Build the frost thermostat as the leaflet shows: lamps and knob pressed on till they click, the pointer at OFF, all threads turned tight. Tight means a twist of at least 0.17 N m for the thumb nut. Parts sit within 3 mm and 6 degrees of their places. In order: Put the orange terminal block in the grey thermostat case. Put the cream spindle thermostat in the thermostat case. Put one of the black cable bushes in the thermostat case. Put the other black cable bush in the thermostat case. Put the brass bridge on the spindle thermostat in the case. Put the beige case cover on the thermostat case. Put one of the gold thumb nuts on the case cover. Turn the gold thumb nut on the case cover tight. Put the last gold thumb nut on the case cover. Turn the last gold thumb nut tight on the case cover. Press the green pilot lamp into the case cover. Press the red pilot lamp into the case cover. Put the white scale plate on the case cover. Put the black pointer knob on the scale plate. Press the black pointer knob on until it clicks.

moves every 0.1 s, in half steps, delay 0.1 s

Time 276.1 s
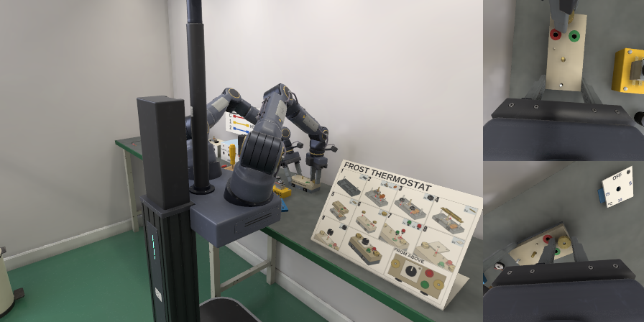C518 R586643598500600500534500406032e535541557 L567648618528590466423500436066e485552633

R499498497500450500500e509498496
R501498498500426500500
R499498497500408500500
R500498496502400501500e523490488
R500498496500398500500
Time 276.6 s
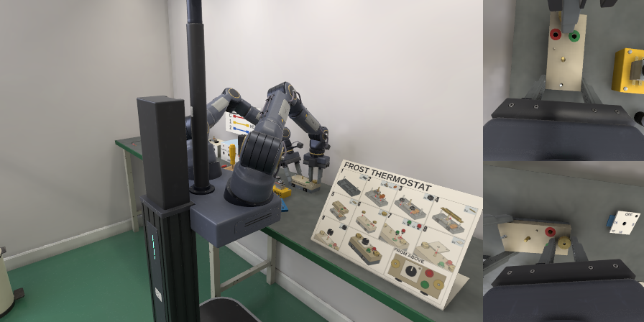C518 R586643598500600500588500452032e539538555 L567648618528590466423500436066e485552633

R499498497501400498500
R501498498500398500500
R501498498500398500500
R499498497500398500500
R499498497500398500500e524496486
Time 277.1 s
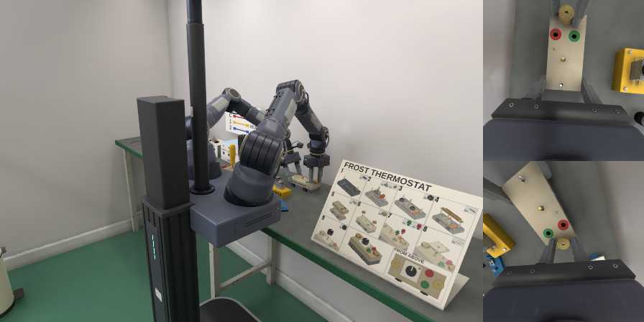C518 R586643598500600500589500545032e547535550 L567648618528590466423500436066e485552633

R499498497500398500500
R499498497500398500500
R501498498502398501493
R501498498502398501500
R499500497501400498500e523504488
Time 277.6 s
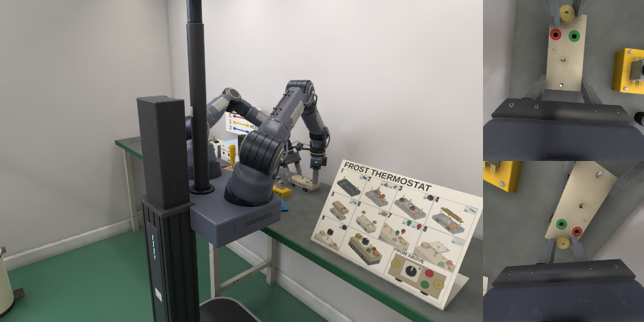C518 R586643598499600500514500599032e555534545 L567648618528590466423500436066e485552633

R498498499501416498500
R498498499500442500493
R500498500500490500500
R498498499500538500500
R499498497500572500500
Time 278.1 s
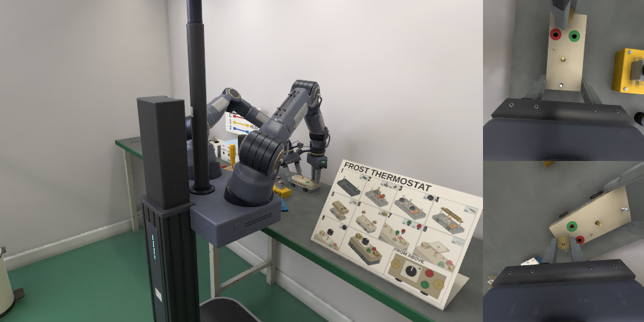C518 R586643598500600500484500599023e556535544 L567648618528590467424500435066e485552633

R499498497500592500493e473502519
R499498497500602500504
R499498497500602500500
R499498497500602500500
R499498497500602500500
